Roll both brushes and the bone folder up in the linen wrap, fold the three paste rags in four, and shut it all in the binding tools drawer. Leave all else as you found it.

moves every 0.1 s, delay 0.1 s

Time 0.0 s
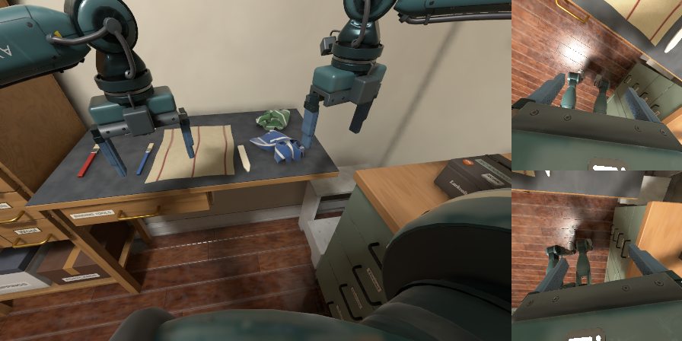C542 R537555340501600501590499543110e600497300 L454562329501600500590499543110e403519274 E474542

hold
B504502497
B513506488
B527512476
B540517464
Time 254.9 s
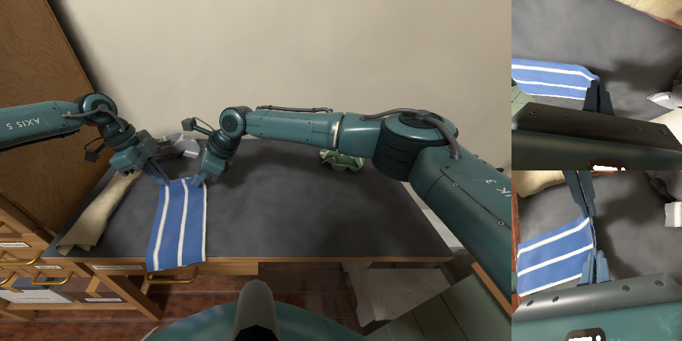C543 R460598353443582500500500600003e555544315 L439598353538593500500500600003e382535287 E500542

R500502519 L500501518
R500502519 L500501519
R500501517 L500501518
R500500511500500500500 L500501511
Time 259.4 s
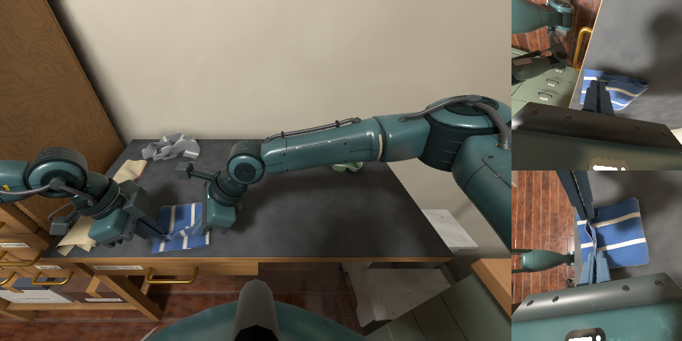C543 R467602317446584492485500599003e568538314 L448602313537593506485500599003e369537265 E500542

L500501499
hold
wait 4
R499500501
hold
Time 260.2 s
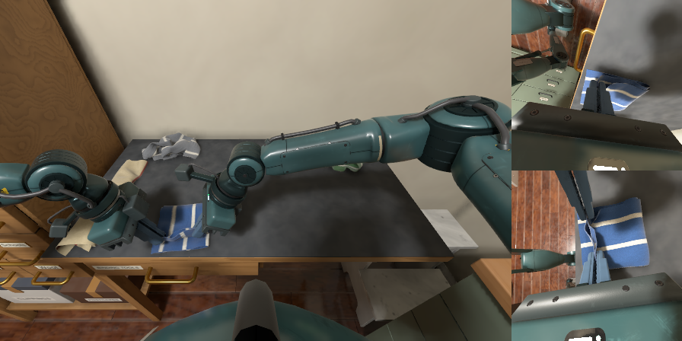C543 R467602317446584492485500599003e568538314 L448602313537593506485500599003e369537264 E500542

hold
hold
R501500498500500500531 L500500498500500500531
R501499495 L500500496
R501499494 L501500495
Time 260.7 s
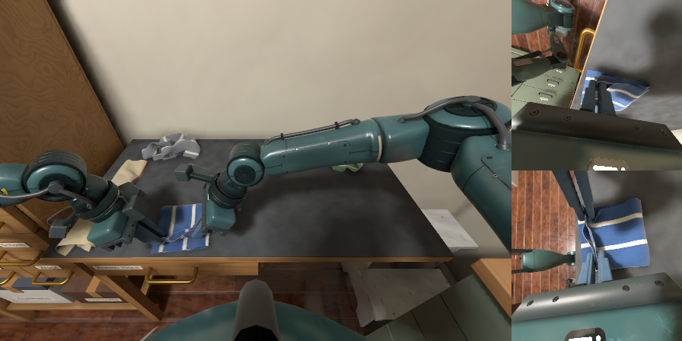C543 R467602316446584492485500599012e568538314 L448602312537593506485500599011e369537264 E500542

R500499495 L501499495
hold
R500500499 L500500499
hold
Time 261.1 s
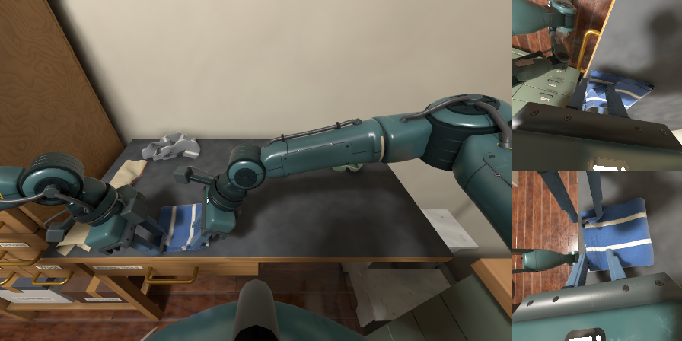C543 R467602315446584492485500599034e568538314 L448602311537593506485500599034e369537263 E500542

hold
R503495500 L498495500
R506490500 L495489500
R508487500 L494486500
R508487500 L495487500
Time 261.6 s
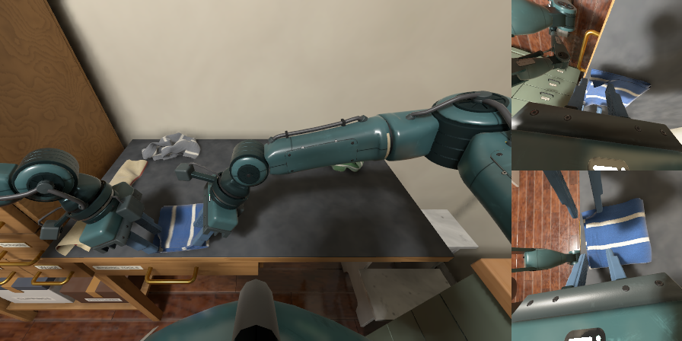C543 R469599314446584492485500599034e570537314 L447599311537593506485500599034e368537262 E500542

R508487501e508491498 L495488500
R509487501e510488497 L494488501
R516486505500505498500e514486495 L494487510500506502500
R523487509500509495500e516484494 L495487519500512504500e507490519
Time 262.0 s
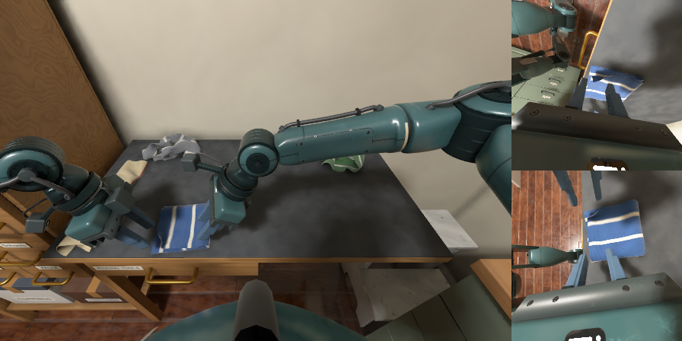C543 R473594315446584492485500599034e574533313 L444594311537593506485499599034e367536259 E500542

R526486512499511494500e517482493 L496485524501515505500
R526487511499511495500e517482492 L495486524501516505500
R526486511499512495500 L494486523501516505500
R526486511500512494500 L494486524501515505500
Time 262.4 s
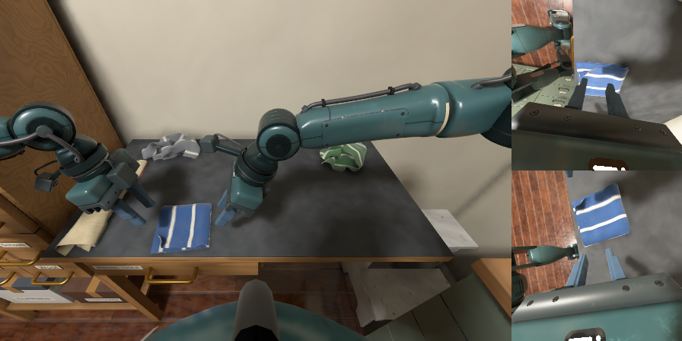C543 R483588319452588499501501600034e581526310 L442588321531595499507498600034e371532268 E500542

R527486512500512494500 L495486524501515505500
R526486511500511495500 L495486524500515505500
R527486511499511495500 L495485524501516505500
R527486511499511494500 L495485524501516505500
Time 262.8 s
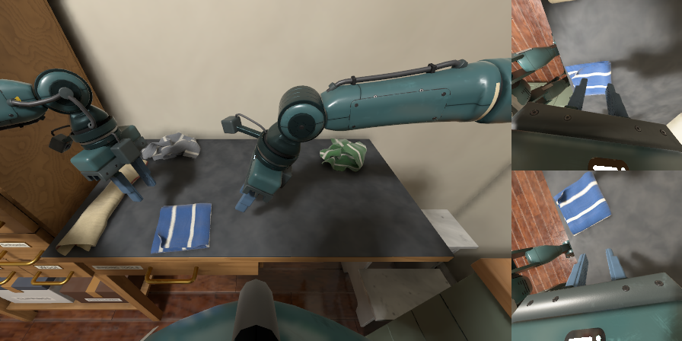C543 R494582324459591507518501598034e588520305 L440582330523597494529499596034e376528277 E500542

R527486511499512494500 L494486524501515505500
R524487510500511495500e510485489 L495487523501514504500
R516492506500507497500 L497492514501509503500
L499497505
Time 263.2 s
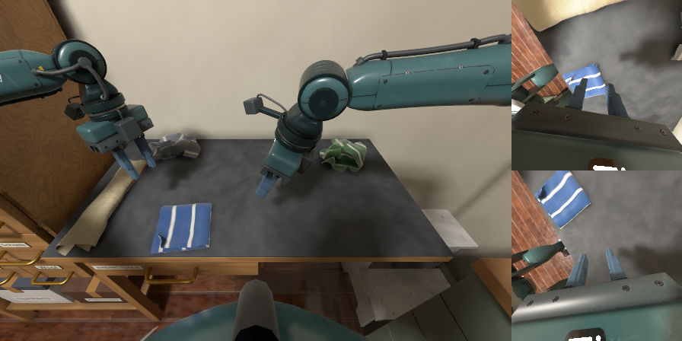C543 R505576328467594512534500594034e593515301 L438576340516598491549500587034e382524285 E500542

R500500500500500499500
L499500500500500500500
hold
hold
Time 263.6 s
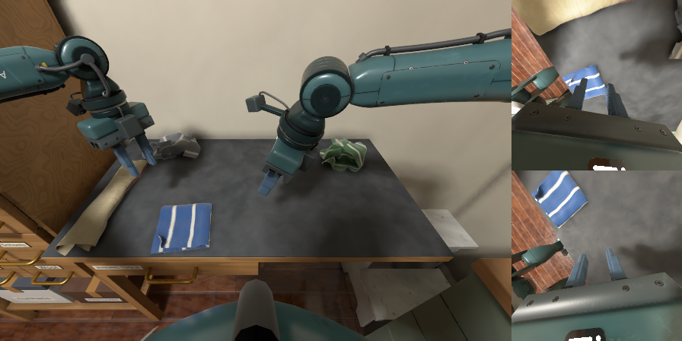C543 R505576328468594512534500594034e593513300 L438576340515599491550500586034e383524286 E500542

L501502509503506503497
L502505518506513505500
L503506522508516506497
L503505522508516506497
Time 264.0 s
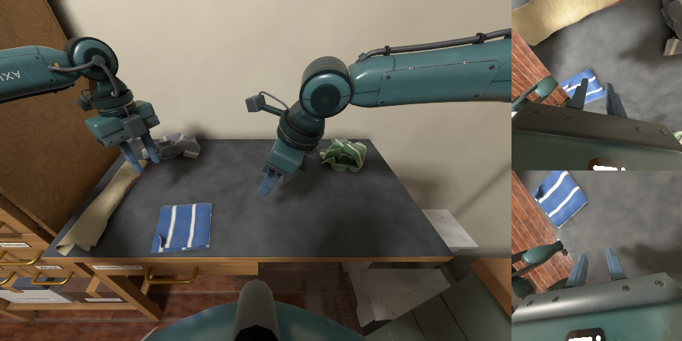C543 R505576328468594512534500594034e593513300 L439577345509599495560498580030e385524288 E500542

L503505522508516507500e512495511
L503506522508516507500
L503505522508516507500
L502505522508515506500
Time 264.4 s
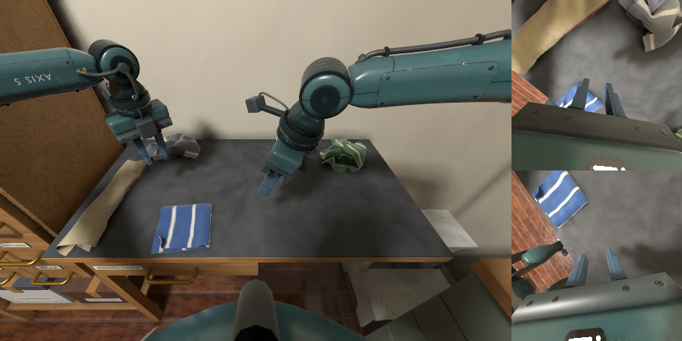C543 R505576328468594512534500594034e593513300 L440579354500600506577496564028e390523293 E500542

L503505522508515506500
L503505522508516507500
L504504522508516507500
L504505522508515506500
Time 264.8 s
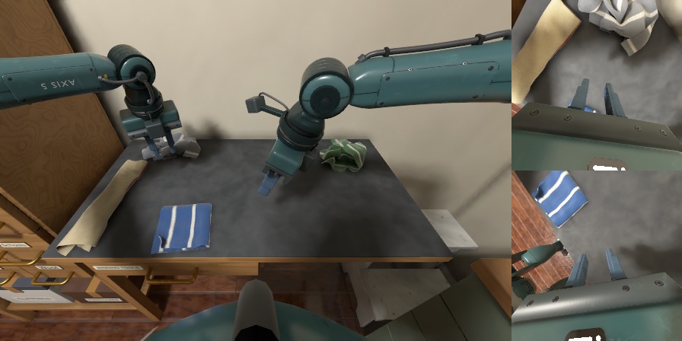C543 R505576328468594512534500594034e593513300 L441581363493598518590498544028e395523297 E500542

L503510522507514504500
L502514523506513502500
L502516524505512501500
L503516524505512501500
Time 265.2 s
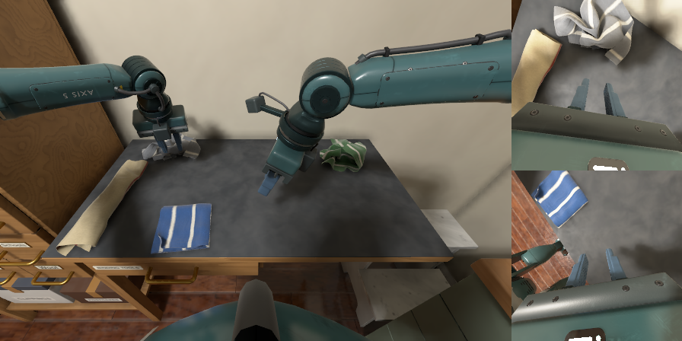C543 R505576328468594512534500594034e593513300 L442586373492596529597500526028e398525300 E500542

L504516524506512501500
L503516523506512500500
L503517523506512500500
L503515522505511501500
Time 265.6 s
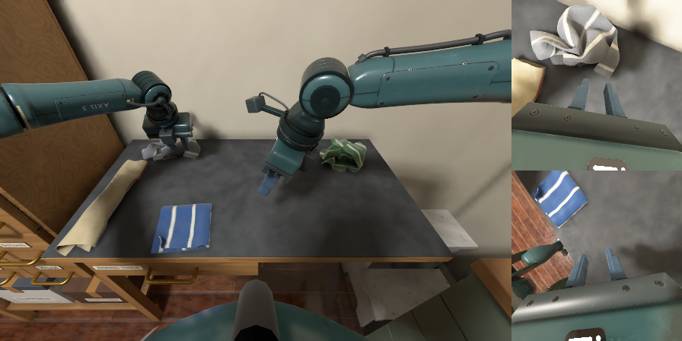C543 R505576328468594512534500594034e593513300 L443593383497593537600500508028e400530303 E500542

L502510514503507501500
hold
hold
L500499500
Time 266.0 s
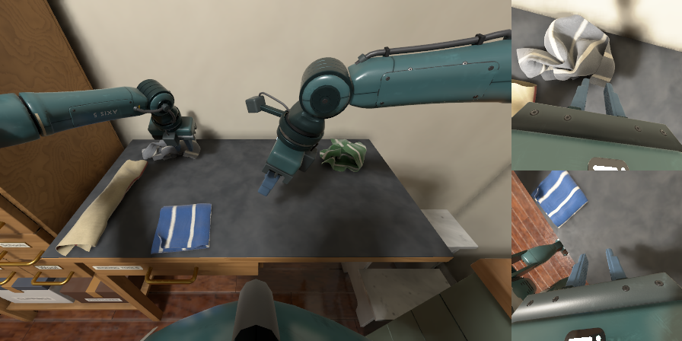C543 R505576328468594512534500594034e593513300 L444596388500591540600500500028e402533304 E500542

L500500501500501500500
L501505502500504500500
L502510504500507500500
L503512505500509500500
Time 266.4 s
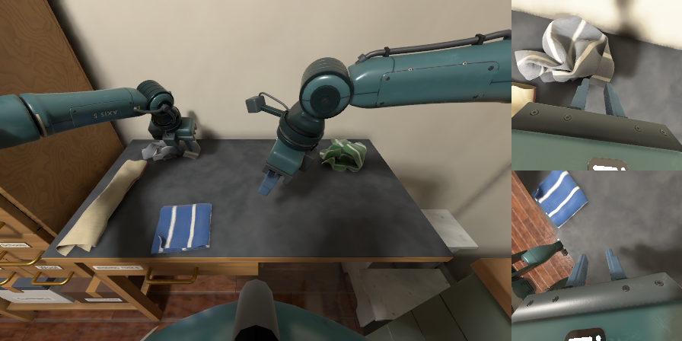C543 R505576328468594512534500594034e593513300 L444597388501591541600500496028e402534304 E500542

L503512505500509500500
L501510503500506500500
L500508502
L500507502
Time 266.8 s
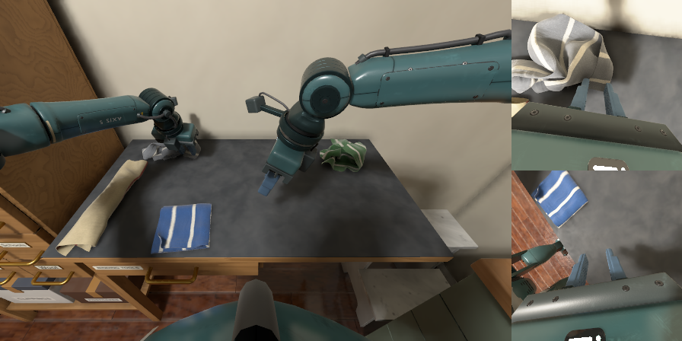C543 R505576328468594512534500594034e593513300 L445602390505591540599500486028e403537305 E500542

L500507501
L500507501
L500507501
hold
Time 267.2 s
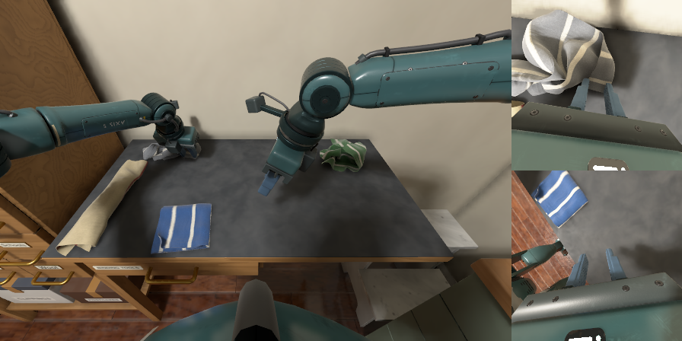C543 R505576328468594512534500594034e593513300 L445605391505591540599500486028e404539306 E500542

hold
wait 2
L500503500500500500497
hold
L499503500499500500497
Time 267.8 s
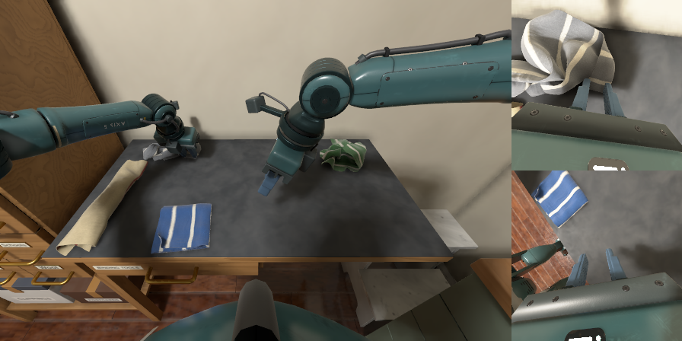C543 R505576328468594512534500594034e593513301 L445605391506591541599500486026e404539306 E500542

hold
L499503500500500500497
hold
L499503499500500501497
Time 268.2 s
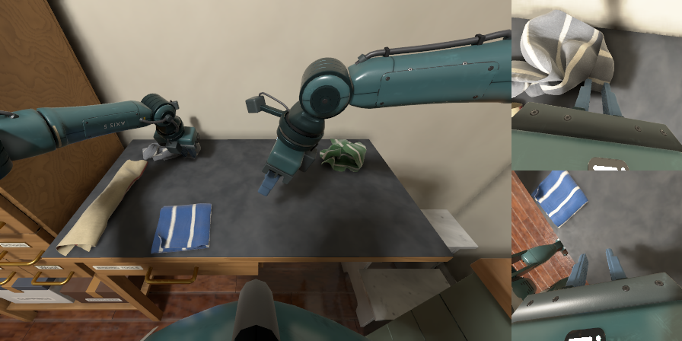C543 R505576328468594512534500594034e593513301 L445605391506591541599500486020e404539306 E500542

hold
L499503500499499501497
hold
L499503500499500500497
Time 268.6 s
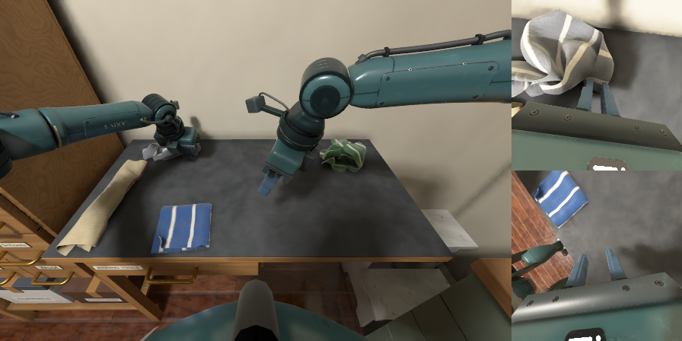C543 R505576328468594512534500594034e593513301 L445605391505591541599500486015e404539306 E500542

hold
L498503499500500500497
hold
L499503500500500501497
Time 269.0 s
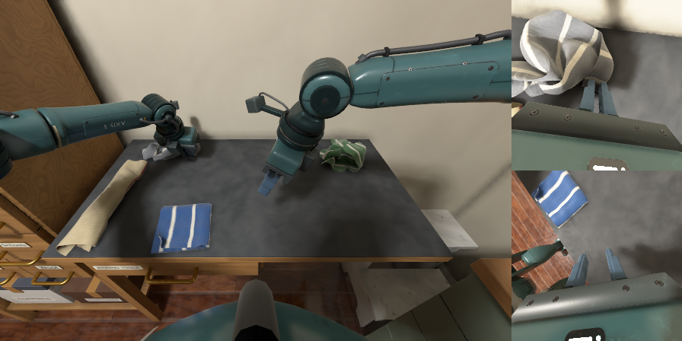C543 R505576328468594512534500594034e593513301 L445605391506591541599500486009e404539306 E500542

L499503500
L499503500499500500497
hold
hold
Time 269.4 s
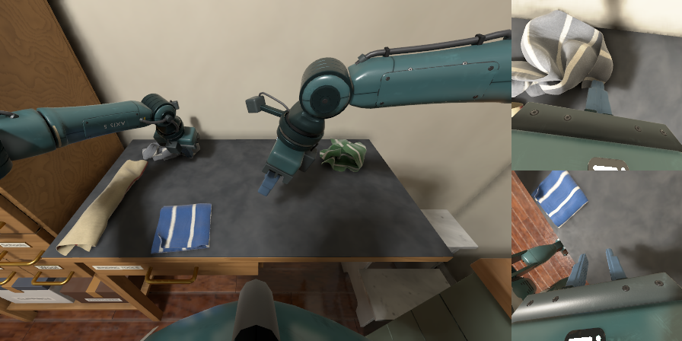C543 R505576328468594512534500594034e593513301 L445605391506591541599500486000e404539306 E500542

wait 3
L500496498
L500489497
L501483497e498488499
L501482496
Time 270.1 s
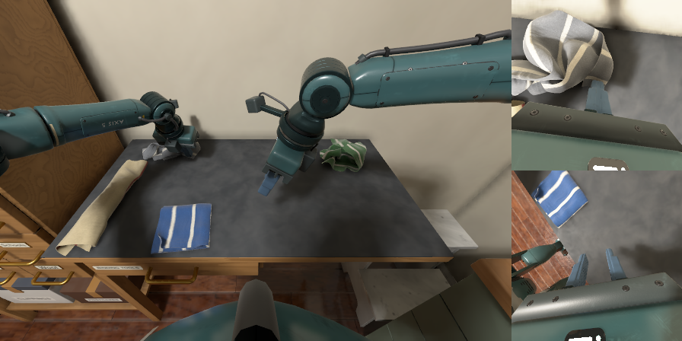C543 R505576328468594512534500594034e593513300 L445603390506591540599500486000e404538305 E500542

L501482496
L500484496
L501483497
L501484497
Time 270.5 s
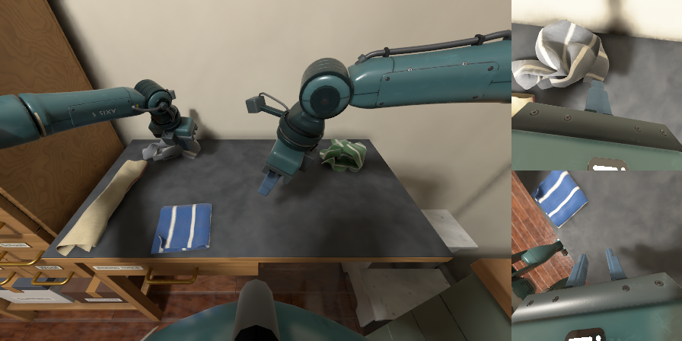C543 R505576328468594512534500594034e593513300 L446596389506591540599500486000e402534304 E500542

L500489498
L500496499
hold
hold
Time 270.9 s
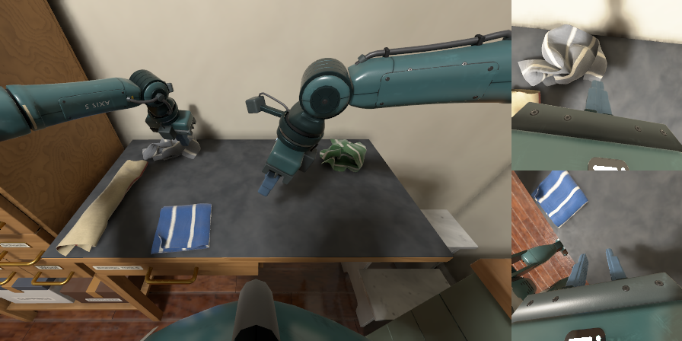C543 R505576328468594512534500594034e593513300 L446591388506591540599500486000e401532304 E500542

L500505504500501500528
L500510507500503500500
L501512509500504500500
L502511509500504500500
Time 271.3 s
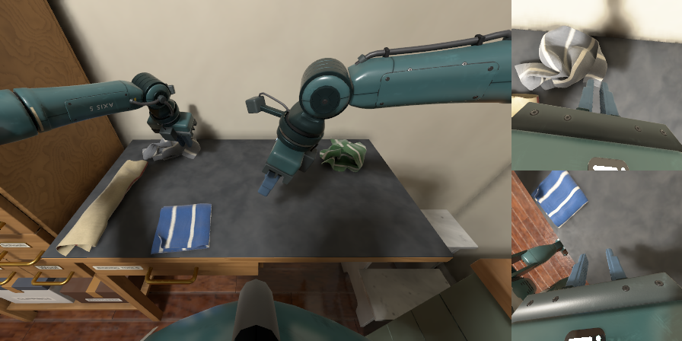C543 R505576328468594512534500594034e593513300 L446594390507591540599500483017e402533304 E500542

L501511509500504500500
L500512509500504500500
L500512507
L501512505
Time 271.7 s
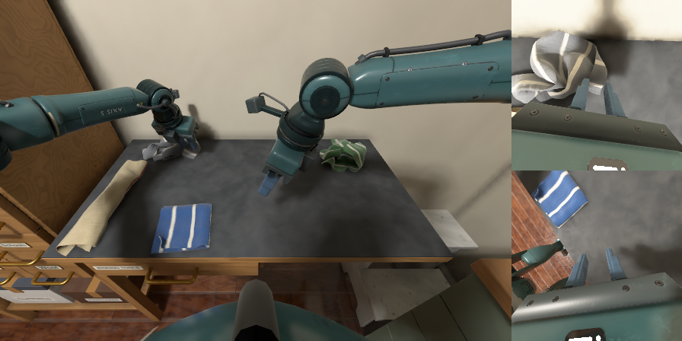C543 R505576328468594512534500594034e593513300 L446598393509591539597500478028e405536306 E500542

L501511504
L501512503
L500510501
L500507500
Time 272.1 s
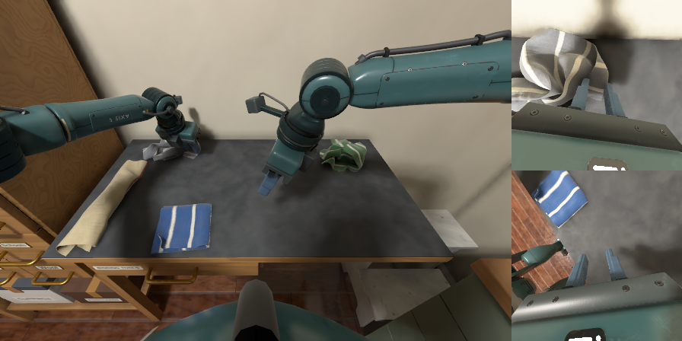C543 R505576328468594512534500594034e593513300 L447603395509591539597500478028e408539307 E500542

L500505500
L500506500
hold
hold
hold
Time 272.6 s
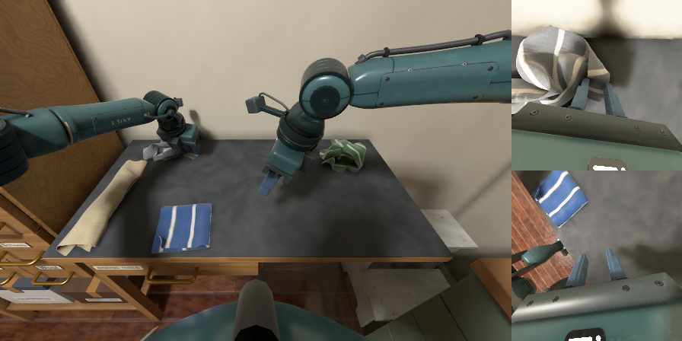C543 R505576328468594512534500594034e593513301 L447605395509591540597500478028e408540308 E500542

L500505499499500500497
hold
hold
L500505499500500500497
hold
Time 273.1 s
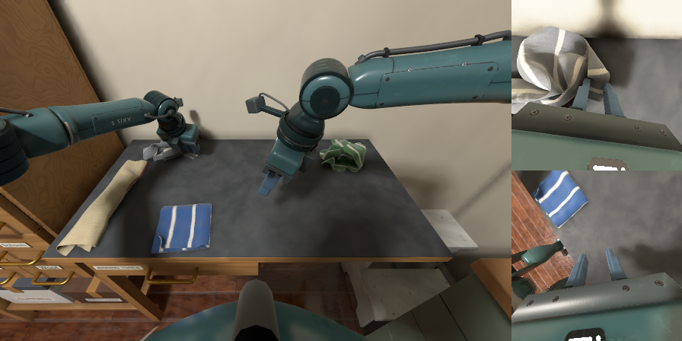C543 R505576328468594512534500594034e593513301 L447605395509591540598500478025e408540308 E500542

L500505499499501500497
hold
L501505500499500499497
hold
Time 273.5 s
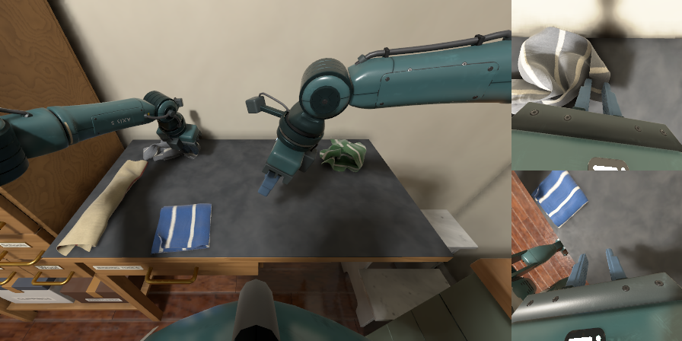C543 R505576328468594512534500594034e593513301 L447605395509591540597501477020e408540308 E500542

L501504499499500500497
L500505499499500500500
L500505499499500500497
hold
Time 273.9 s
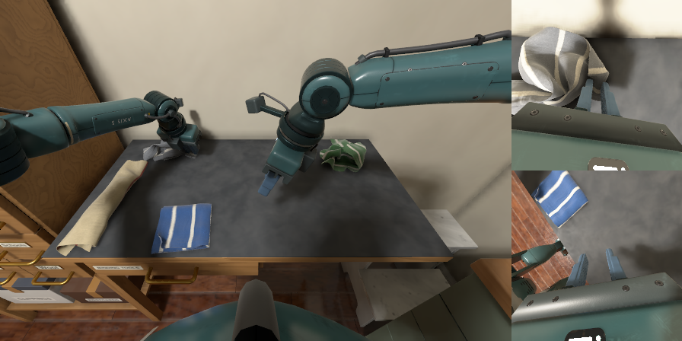C543 R505576328468594512534500594034e593513301 L447605395509591540597501478016e408540308 E500542

L500504499499500500497
hold
L500504500499500499497
hold
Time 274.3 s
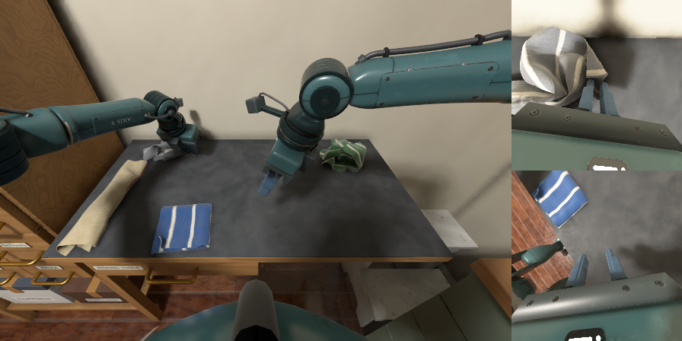C543 R505576328468594512534500594034e593513301 L447605395508591540597501478013e408540308 E500542

L501504499500500500497
hold
L500504499499500500497
hold
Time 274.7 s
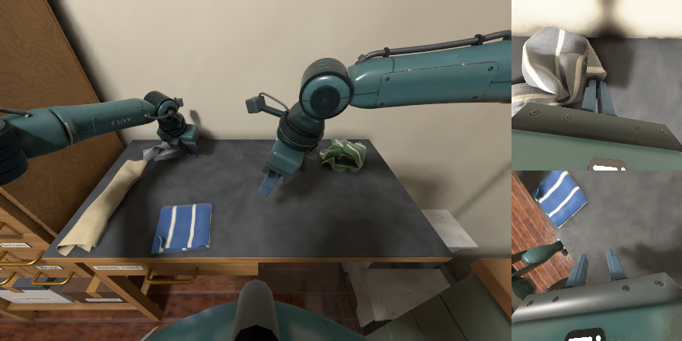C543 R505576328468594512534500594034e593513301 L447605395509591541597501478006e408540308 E500542

hold
hold
hold
L502494497501500500507
L503484495502500499500
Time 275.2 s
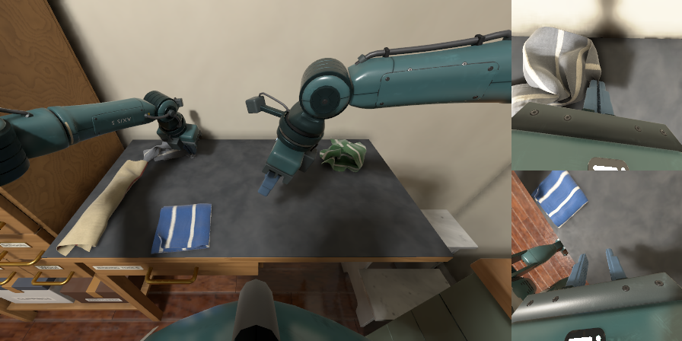C543 R505576328468594512534500594034e593513301 L447605395509591540598500478002e408540308 E500542

L503476495503500499500
L504473495503500499500
L504474495503500499500
L505474495503501499500
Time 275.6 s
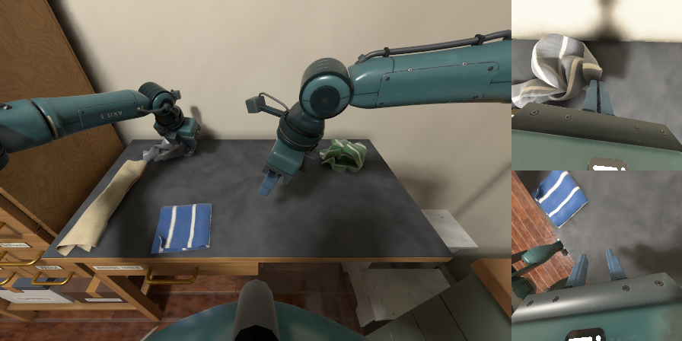C543 R505576328468594512534500594034e593513300 L448596393510590543598500478003e404536306 E500542

L506471492504501499500
L508467489506502499500e488482490
L508464487507502498500
L508464487506503498500
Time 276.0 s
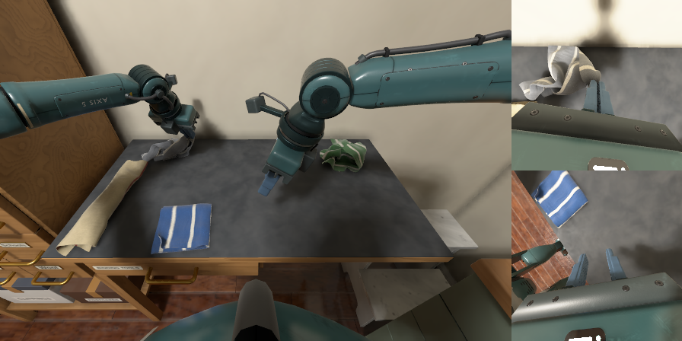C543 R505576328468594512534500594034e593513300 L451584390512586549597500476003e400530302 E500542

L508465487506503498500
L509465487506502498500
L509465487506502498500
L509464488506503498500
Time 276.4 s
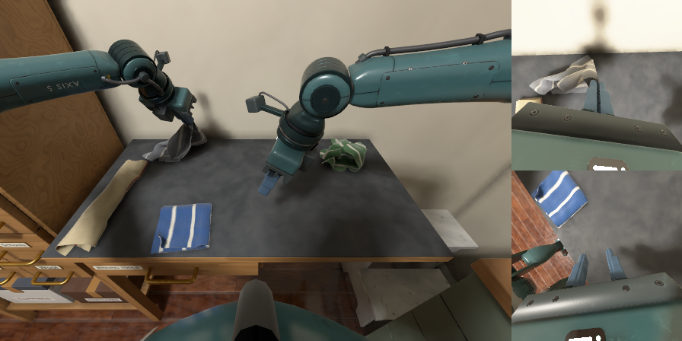C543 R505576328468594512534500594034e593513300 L454569384516581556596500473003e395524297 E500542

L508464488506503498500
L509465486506502498500
L510468482506503498500e493487488
L511470477506503498500
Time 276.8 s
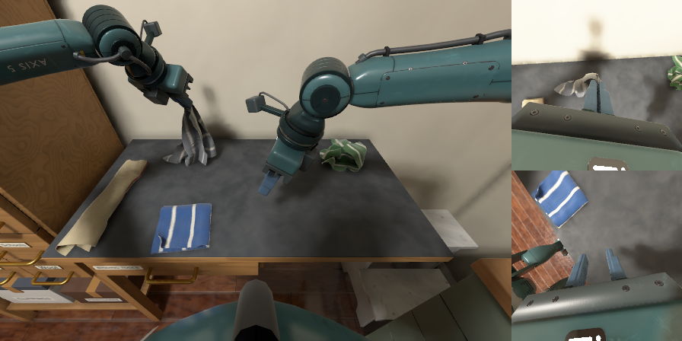C543 R505576328468594512534500594034e593513300 L458554378520575563595500470003e391520293 E500542

L512471475506503498500
L512471474506503498500
L512472474506504498500
L512472474506504497500
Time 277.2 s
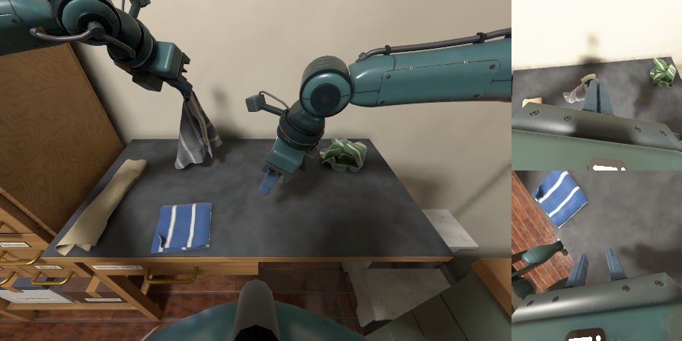C543 R505576328468594512534500594034e593513300 L462541368525569568594500465003e388515288 E500542

L513472474505504497500
L513471474505503498500
L512471475506503498500
L511474476505503498500
